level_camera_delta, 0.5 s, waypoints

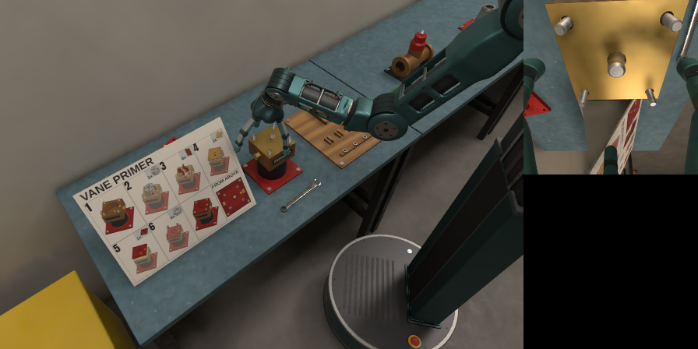R -21 793 756, -21 97 -14, 13 -12 -98, 148, tips 0 -84 152, 73 42 153, -72 41 152. Base. Camera 950, -2 78 62, 100 2 0

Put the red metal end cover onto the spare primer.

R500468500500500500500t500500501i499500500m500500500 B500500500
